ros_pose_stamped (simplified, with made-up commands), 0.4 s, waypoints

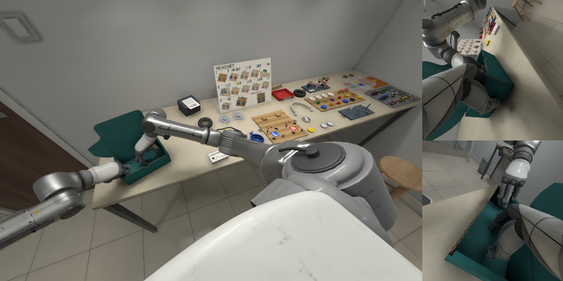R 614 -14 20, 1 -5 -100, -5 100 -5, 42, tips 14 22 134, 25 79 136, 7 80 135, -11 44 72. L 599 123 29, 44 -14 -89, 2 99 -14, 5, tips 17 -39 133, 25 -60 135, 7 -61 134, -11 -47 60. Base. Camera 114 -42 628, 54 -37 -76, -56 -83 0
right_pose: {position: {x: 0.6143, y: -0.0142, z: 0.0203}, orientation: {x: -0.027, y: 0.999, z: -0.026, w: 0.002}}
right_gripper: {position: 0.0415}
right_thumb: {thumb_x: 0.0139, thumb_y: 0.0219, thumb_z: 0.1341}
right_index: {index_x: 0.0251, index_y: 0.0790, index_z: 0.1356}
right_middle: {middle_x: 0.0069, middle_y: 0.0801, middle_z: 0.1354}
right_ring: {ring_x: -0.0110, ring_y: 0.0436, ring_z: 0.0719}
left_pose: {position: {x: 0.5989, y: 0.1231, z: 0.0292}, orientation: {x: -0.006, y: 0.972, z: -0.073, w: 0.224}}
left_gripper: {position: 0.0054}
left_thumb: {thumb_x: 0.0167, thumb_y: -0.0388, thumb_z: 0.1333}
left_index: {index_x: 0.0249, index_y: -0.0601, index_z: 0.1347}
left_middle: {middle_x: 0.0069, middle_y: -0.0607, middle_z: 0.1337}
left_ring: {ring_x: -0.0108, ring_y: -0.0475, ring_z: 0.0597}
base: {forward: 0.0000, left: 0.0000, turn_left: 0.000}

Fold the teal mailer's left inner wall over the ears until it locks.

right_pose: {position: {x: 0.6137, y: -0.0163, z: 0.0106}, orientation: {x: -0.029, y: 0.999, z: -0.038, w: 0.001}}
right_gripper: {position: 0.0435}
right_thumb: {thumb_x: 0.0134, thumb_y: 0.0221, thumb_z: 0.1340}
right_index: {index_x: 0.0271, index_y: 0.0830, index_z: 0.1366}
right_middle: {middle_x: 0.0070, middle_y: 0.0798, middle_z: 0.1356}
right_ring: {ring_x: -0.0110, ring_y: 0.0434, ring_z: 0.0720}
left_pose: {position: {x: 0.5989, y: 0.1246, z: 0.0151}, orientation: {x: -0.007, y: 0.973, z: -0.071, w: 0.217}}
left_gripper: {position: 0.0038}
left_thumb: {thumb_x: 0.0167, thumb_y: -0.0389, thumb_z: 0.1332}
left_index: {index_x: 0.0250, index_y: -0.0602, index_z: 0.1347}
left_middle: {middle_x: 0.0069, middle_y: -0.0608, middle_z: 0.1337}
left_ring: {ring_x: -0.0108, ring_y: -0.0471, ring_z: 0.0602}
base: {forward: 0.0000, left: -0.0001, turn_left: 0.000}
